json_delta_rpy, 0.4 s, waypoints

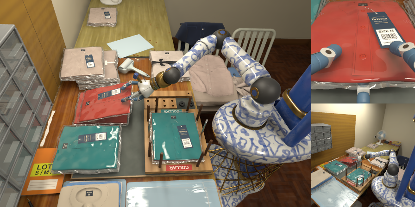R 630 -166 107, 83 -6 -56, -34 -85 -41, 52, tips 0 -41 149, 42 24 151, -10 7 144. Base. Camera 609 549 856, -12 -66 -74, -99 11 5

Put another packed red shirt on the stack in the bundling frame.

{"arm": {"position": {"x": 1.3, "y": 0.3, "z": 5.2}, "rotation": {"roll": 0.0, "pitch": -2.5, "yaw": 0.5}, "grip": 0.31, "thumb": {"thumb_x": 0.0, "thumb_y": 5.6, "thumb_z": -1.8}, "index": {"index_x": -10.5, "index_y": -6.8, "index_z": -4.3}, "middle": {"middle_x": -5.0, "middle_y": 1.1, "middle_z": 4.9}}}
